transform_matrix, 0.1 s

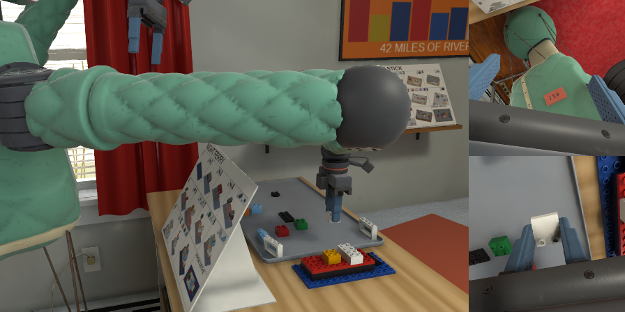R 765 -319 885, 0 0 -100, -42 -91 0, 30. L 365 -90 1310, -21 -15 -97, -72 -65 26, 110. Base. Camera -42 -1020 1336, 55 79 -27, 82 -58 -2
right matrix: 0.907 -0.421 -0.001 0.765 -0.421 -0.907 0.001 -0.319 -0.002 -0.001 -1.000 0.885; gripper: 0.030
left matrix: 0.665 -0.716 -0.212 0.365 -0.747 -0.648 -0.151 -0.090 -0.030 0.259 -0.965 1.310; gripper: 0.110
base: 0.000 0.000 0.000

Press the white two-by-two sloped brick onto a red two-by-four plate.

right matrix: 0.921 -0.389 -0.002 0.746 -0.389 -0.921 0.001 -0.379 -0.002 0.000 -1.000 0.886; gripper: 0.000
left matrix: 0.664 -0.717 -0.212 0.364 -0.747 -0.648 -0.149 -0.091 -0.030 0.257 -0.966 1.310
